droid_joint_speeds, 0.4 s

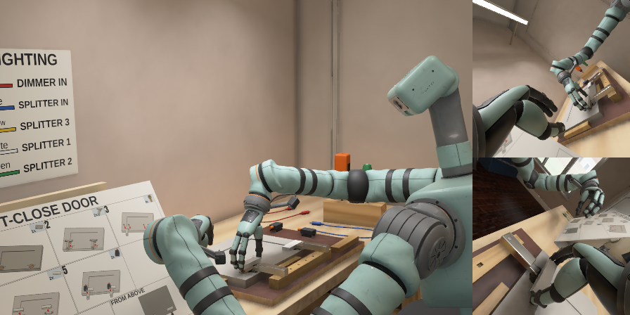R joints 93 24 -58 79 114 -79 1, 509 120 64, 0 0 -100, -2 100 0, 64, tips 13 2 105, 18 79 106, 3 79 105. L joints 26 52 26 107 140 -92 -13, 479 308 146, 29 -57 -77, -34 69 -64, 22, tips 13 -22 104, 18 -56 105, 4 -57 106. Torso joints 163. Base. Camera -233 1136 490, 60 -79 -15, -80 -60 -2

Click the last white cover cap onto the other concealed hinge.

[-0.03, -0.01, 0.00, -0.01, 0.00, 0.01, -0.06, 0.39, 0.000, 0.000, 0.000, 0.000, 0.000, 0.000, 0.000, 0.000, 0.000, 0.00, 0.00, 0.00, 0.00, 0.00, 0.00, 0.00, 0.73, 0.000, 0.000, 0.000, 0.000, 0.000, 0.000, 0.000, 0.000, 0.000, 0.000, 0.000, 0.000, 0.000]
